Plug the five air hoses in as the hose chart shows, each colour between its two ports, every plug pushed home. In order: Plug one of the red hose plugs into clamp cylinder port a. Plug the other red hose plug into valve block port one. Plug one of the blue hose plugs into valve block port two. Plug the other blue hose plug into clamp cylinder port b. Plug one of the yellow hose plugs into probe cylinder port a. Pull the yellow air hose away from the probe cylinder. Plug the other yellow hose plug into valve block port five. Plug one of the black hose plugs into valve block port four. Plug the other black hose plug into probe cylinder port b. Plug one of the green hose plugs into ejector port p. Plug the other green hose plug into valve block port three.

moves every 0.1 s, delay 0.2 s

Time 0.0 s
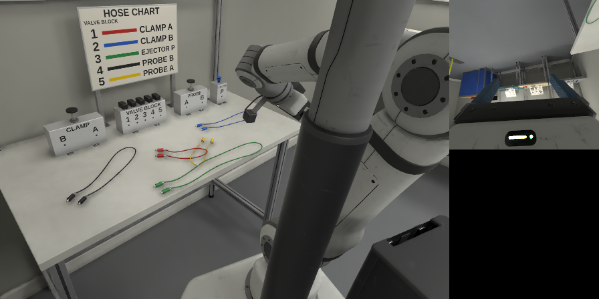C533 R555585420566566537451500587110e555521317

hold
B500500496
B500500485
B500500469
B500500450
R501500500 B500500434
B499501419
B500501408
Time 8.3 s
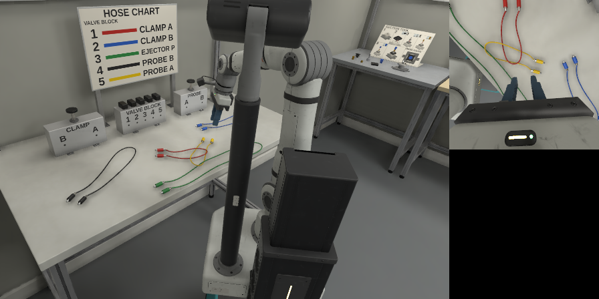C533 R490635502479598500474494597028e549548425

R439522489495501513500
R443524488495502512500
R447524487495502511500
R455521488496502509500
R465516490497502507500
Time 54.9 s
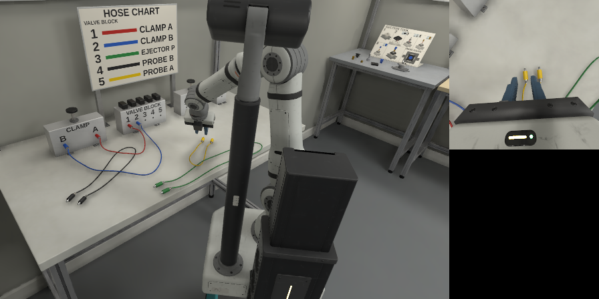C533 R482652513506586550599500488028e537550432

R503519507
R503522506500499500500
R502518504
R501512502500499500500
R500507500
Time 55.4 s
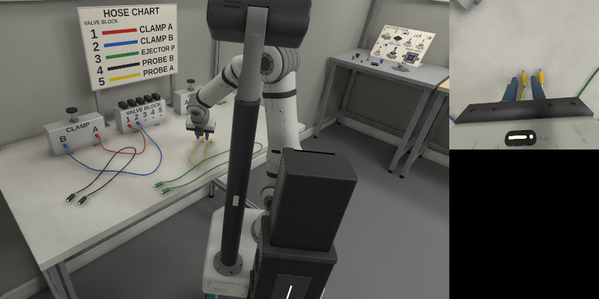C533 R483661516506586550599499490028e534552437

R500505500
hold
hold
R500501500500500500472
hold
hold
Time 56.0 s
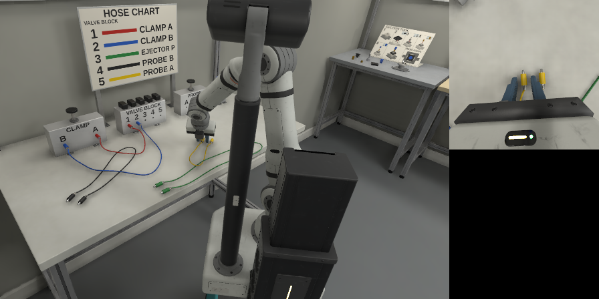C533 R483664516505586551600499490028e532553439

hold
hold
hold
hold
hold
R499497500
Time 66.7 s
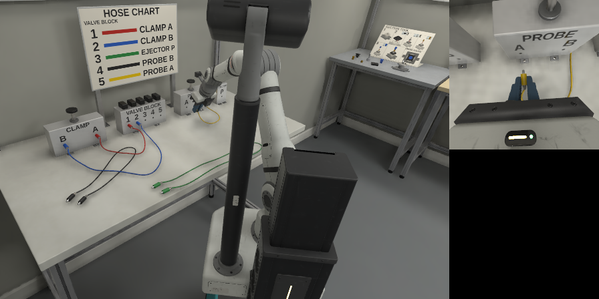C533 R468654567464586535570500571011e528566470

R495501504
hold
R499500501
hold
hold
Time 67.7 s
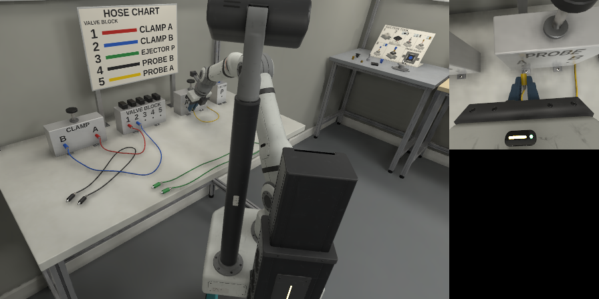C533 R463655572463586536570500572011e525570474

R495501505
R494500506
R492500508
R491500509
R490500510
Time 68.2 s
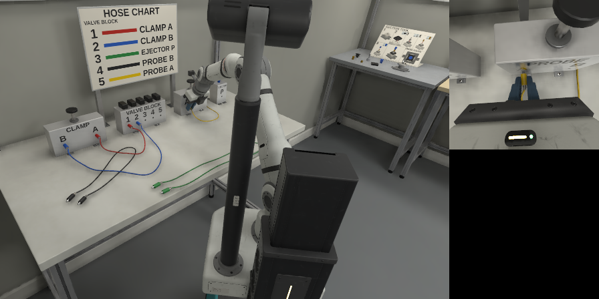C533 R460655574464586535569500572011e523572477

R493500508
hold
R495499505
R497499503
R498499503
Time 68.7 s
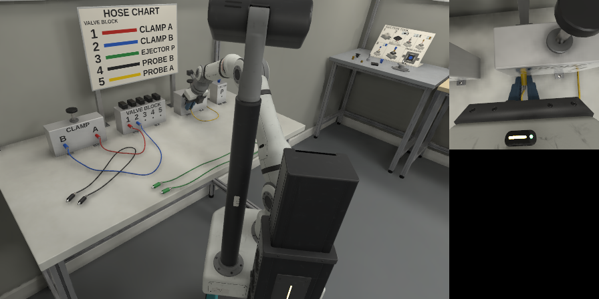C533 R459655575465587534569500572011e522574478

hold
hold
R500499501
R502499499
hold
hold
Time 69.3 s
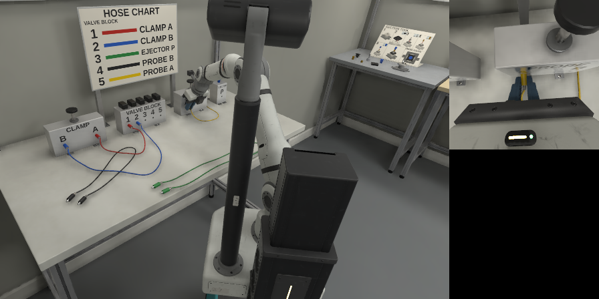C533 R459655575463586535569500572011e523573477

R502499498500500500516
hold
hold
hold
hold
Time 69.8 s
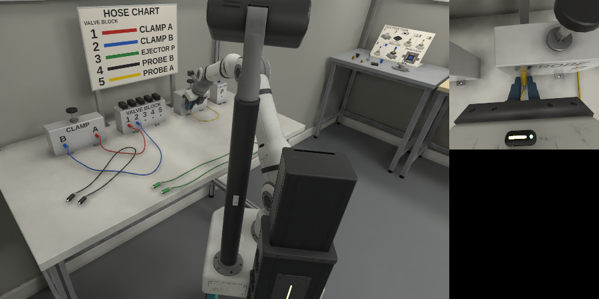C533 R460656575463585536569500572017e523573477

hold
R501499500
R503495498
R506489497
R512483497
R521481501499501499500
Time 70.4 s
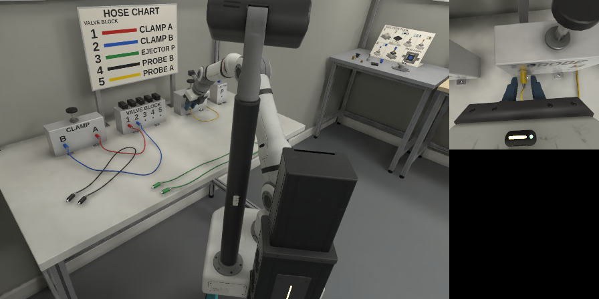C533 R460655574463586536569500572027e524572476

R534487514499502499500
R543496529499502499500
R544505537499502499500
R539510536500503499500
R529510528
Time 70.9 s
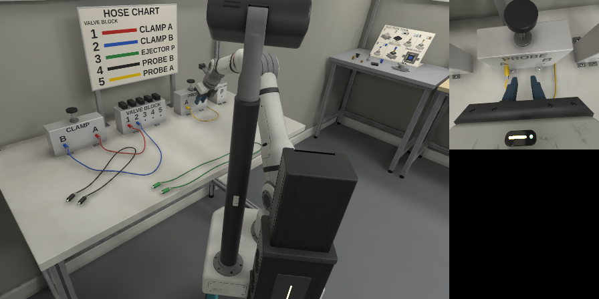C533 R475648580464586536571500571027e530570477

R520507520500501500500
R512504512500501500500
R507502506
hold
hold
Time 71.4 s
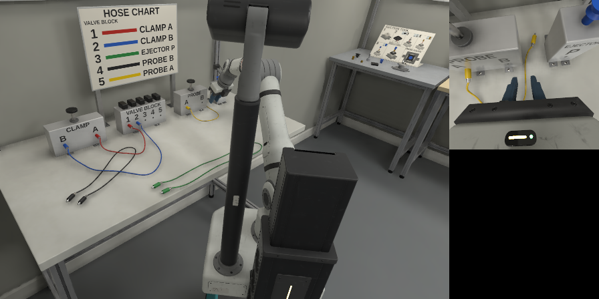C533 R489652594466587536573500568027e535577486

R500500500
hold
R499501501500500500491
R497506502
R494512503
R494518503
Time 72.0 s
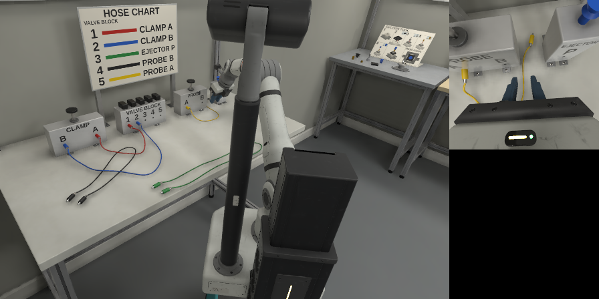C533 R489652595466587537573500568027e535578487

R495522503
R497518502
R499512500
R500507499
R500504500
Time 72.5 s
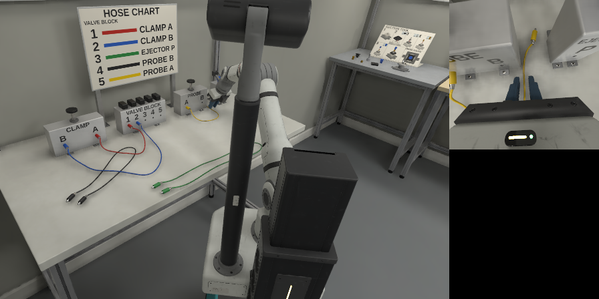C533 R487662596466587536573500568018e533582490

hold
hold
R500500500500500500482
hold
hold
hold
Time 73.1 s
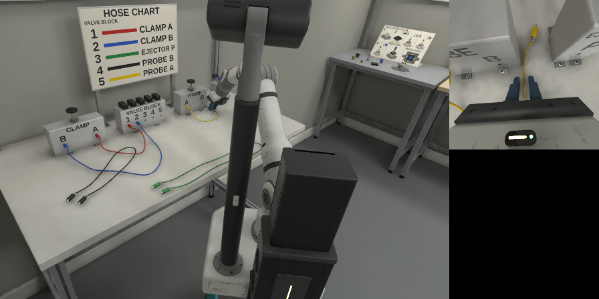C533 R487664596466587537573500568018e533582491

hold
hold
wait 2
R501493499
R503487497
R509486492
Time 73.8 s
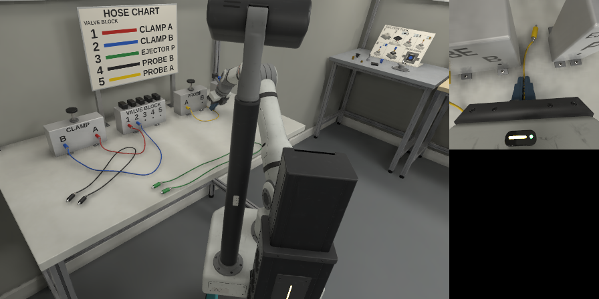C533 R487664596466587537573500568002e533582491

R515490486
R521494482
R525497479
R526499479
R525500479
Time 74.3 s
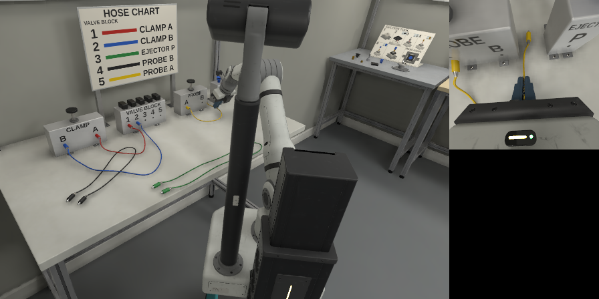C533 R493658591466587537573500568002e537576485

R525500478
R525501479
R524503480
R521506482
R516508486
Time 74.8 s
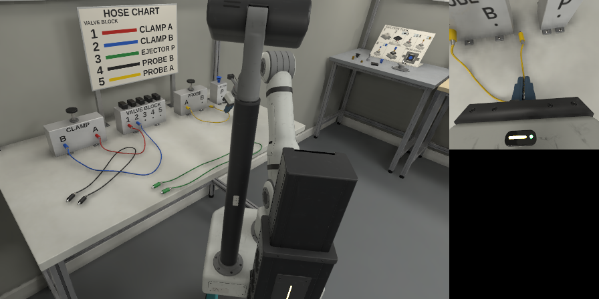C533 R507658579466586537573500568002e543567476

R511507491500500500525
R506505496
hold
hold
hold
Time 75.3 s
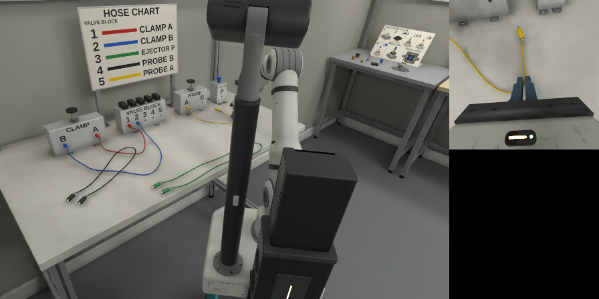C533 R515662573466586537573500568010e547564472

hold
hold
hold
R498489502500499500500
R495480506500497500500
R486478516500494499500
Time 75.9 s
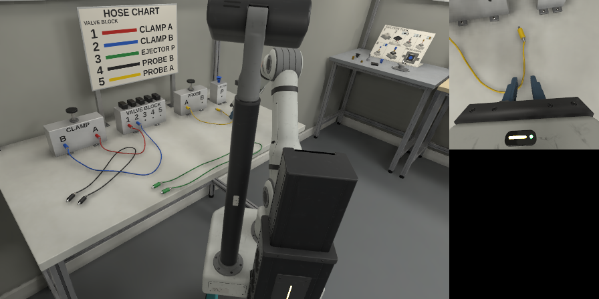C533 R515661573466586537573500568027e547564472

R477482527500492499500
R473489533499491500500
R474495532500492501500
R479499526500494501500
R485500517501497500500
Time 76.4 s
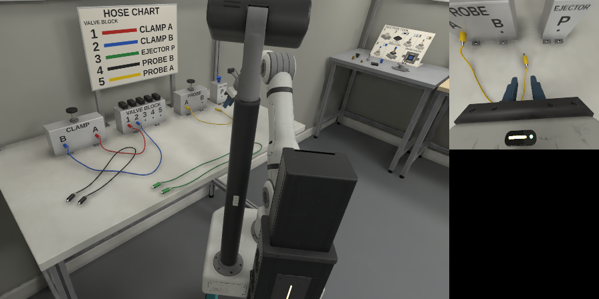C533 R505652585462587531564500577027e544569479

R492499510501499500500
R495499505500499500500
hold
hold
R500499500
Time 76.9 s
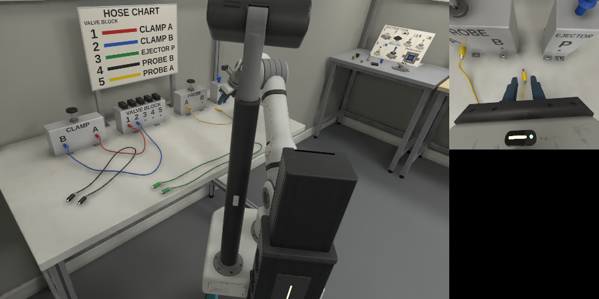C533 R498652592460587529560500580027e540577487

hold
R500501500
R498506501501498500500
R496512503501496500500
R496519504500495500500
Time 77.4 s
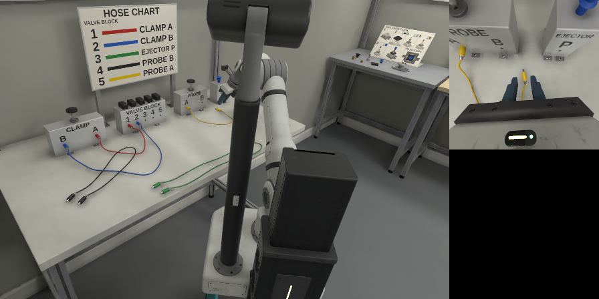C533 R498652593460587530559500580027e540577487

R496522503500494501500
R497518501
R499512500
R500507500
R500504501
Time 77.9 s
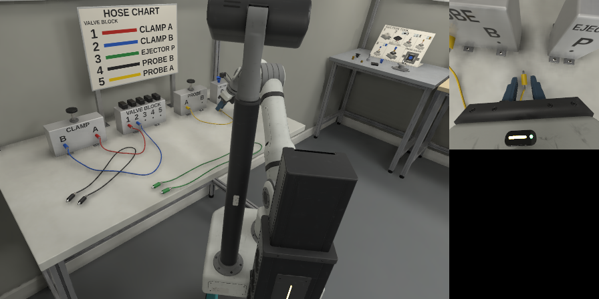C533 R496662594457586527553500585027e540582492

R500502500
hold
R500500500500500500473
hold
hold
hold
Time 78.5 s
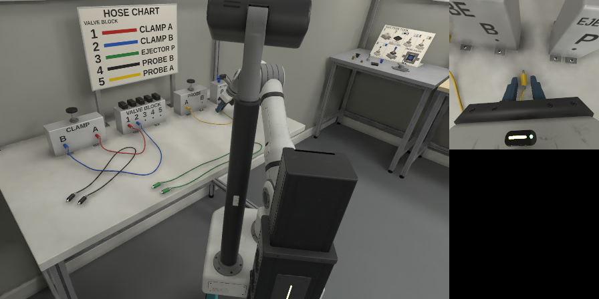C533 R496664594457586527553500585027e540582492

R500500500
hold
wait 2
R500496500
R500490499
R499480497
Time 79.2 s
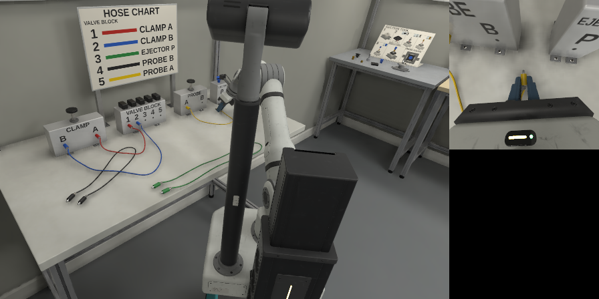C533 R496664594457586527553500585012e540582492

R497472493
R492468482500501500500
R487468470500502500500
R483476458500503500500
R479487451499504500500
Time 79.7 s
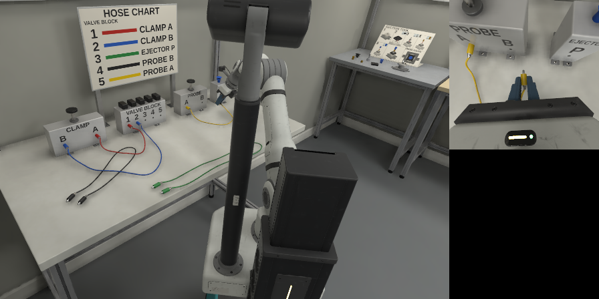C533 R494651588457586528554500584012e540576487

R476493449499505500500
R473495449500505500500
R470496452500504500500
R465497456499504500500
R459498461499505500500
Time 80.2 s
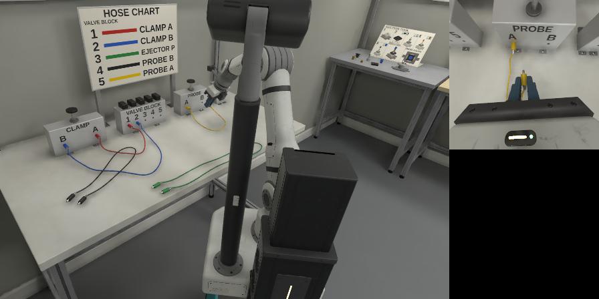C533 R482645562460586531561499579012e537561465

R455501465500505501500
R454506467500504501500
R455513471499503500500
R456518482499503500500
R458520494500502501500
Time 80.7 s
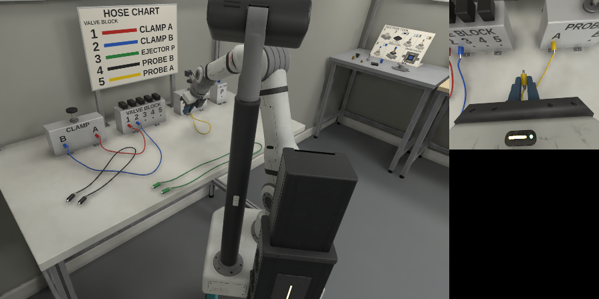C533 R459646541463586535568500574012e531557453

R467516505500501501500
R477510510
R486505511
R490503509
R494502506
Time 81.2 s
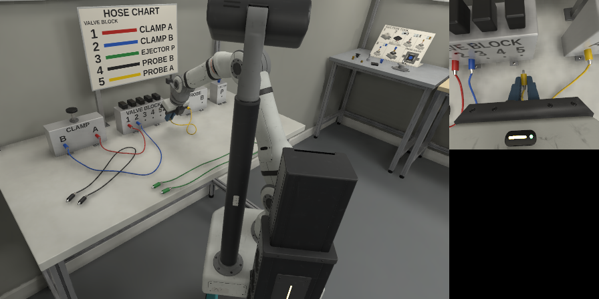C533 R441654541464586535570500572012e519563458

R496501504
R498500502
hold
hold
R497500503501500500500
